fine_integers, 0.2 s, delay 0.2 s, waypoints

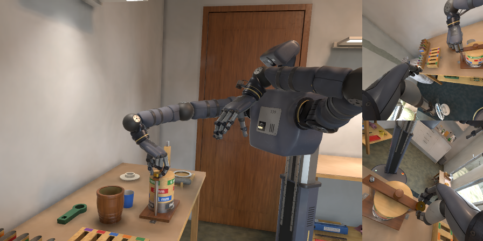R 577 -87 191, 0 0 -100, -77 64 0, 23, tips 15 28 124, 24 66 125, 6 66 125, -10 40 65, -21 39 59. L 401 144 382, 0 0 -100, -100 0 0, 96, tips 15 12 123, 21 -106 124, 4 -106 125, -13 -107 122, -28 -104 102. Base. Camera 914 846 528, -42 -90 -12, -91 42 4
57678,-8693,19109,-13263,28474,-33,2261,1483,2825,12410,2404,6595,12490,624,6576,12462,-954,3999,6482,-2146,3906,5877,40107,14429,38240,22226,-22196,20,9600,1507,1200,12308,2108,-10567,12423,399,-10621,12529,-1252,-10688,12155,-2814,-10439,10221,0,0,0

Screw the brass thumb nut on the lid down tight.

57571,-8756,19130,-764,31457,-25,575,1798,5866,11176,2116,4989,11992,514,5061,11856,-954,3999,6182,-2033,4006,5450,40079,14342,38237,22224,-22204,0,9600,1507,1198,12309,2108,-10567,12423,399,-10621,12529,-1252,-10688,12155,-2814,-10439,10221,69,0,-3
